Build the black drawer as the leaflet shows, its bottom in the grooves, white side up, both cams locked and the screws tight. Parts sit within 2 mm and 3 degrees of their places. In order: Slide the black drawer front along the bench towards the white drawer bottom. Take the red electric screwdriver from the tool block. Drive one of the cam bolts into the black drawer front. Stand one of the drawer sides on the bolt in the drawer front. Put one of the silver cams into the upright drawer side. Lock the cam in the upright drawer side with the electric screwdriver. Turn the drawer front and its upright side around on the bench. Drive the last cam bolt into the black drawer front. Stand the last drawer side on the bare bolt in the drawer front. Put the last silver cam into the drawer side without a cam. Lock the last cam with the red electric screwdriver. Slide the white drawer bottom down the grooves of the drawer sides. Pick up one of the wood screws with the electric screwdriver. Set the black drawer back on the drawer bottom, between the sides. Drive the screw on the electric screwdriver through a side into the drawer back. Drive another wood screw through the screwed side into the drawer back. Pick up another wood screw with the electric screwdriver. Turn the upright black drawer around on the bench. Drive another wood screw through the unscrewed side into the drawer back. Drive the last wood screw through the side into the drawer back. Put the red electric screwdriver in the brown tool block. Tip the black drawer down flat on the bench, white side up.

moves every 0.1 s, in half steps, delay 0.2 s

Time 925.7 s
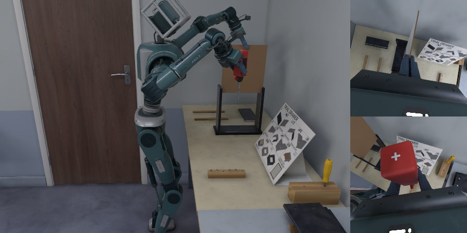C521 R567569578557571542559500419042e477576544 L600562707553585502503500400002e538536770

L497562502499500498500
L498570501
L498576501
L498578501501498502500e509524509
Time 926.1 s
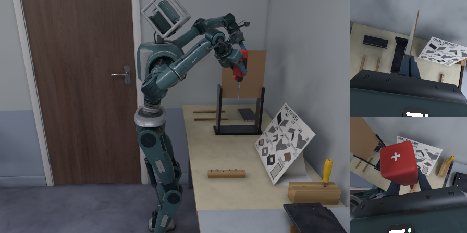C521 R567569578557571542559500419042e477576544 L600574707554584501503500400003e539541774

L500580503e507524507
L500580503e511528505
L500580503e512532506
L498578501e512532506
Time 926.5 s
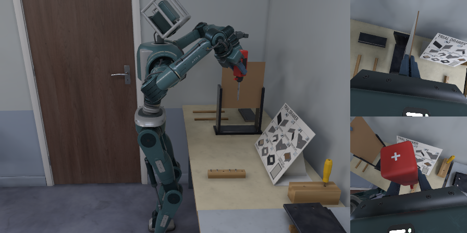C521 R567569578557571542559500419042e477576544 L600591707554584502503500400003e541547775

L498578501e513532501
L498578501e511532502
L498578501e511534502
L497576502e512534499
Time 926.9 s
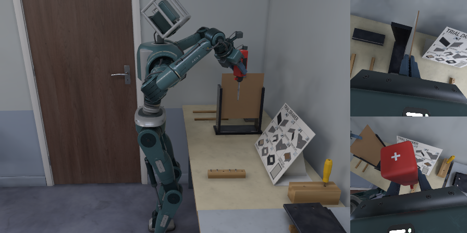C521 R567569578557571542559500419042e477576544 L600608707553584502503500400003e544554776

L498564501e509526499
L500550503
L498538501
L498528501
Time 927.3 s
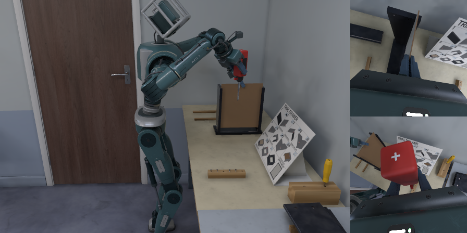C521 R567569578557571542559500419042e477576544 L600622707553585502503500400003e546560776

L498518504
L499508506
L500504503
L500504500
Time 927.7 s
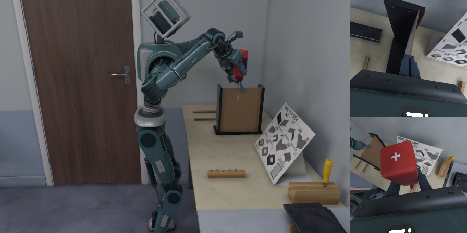C521 R567569578557571542559500419042e477576544 L600626707553585502503500400002e546563776

L500504497
L500504497
L500502500
L498502504
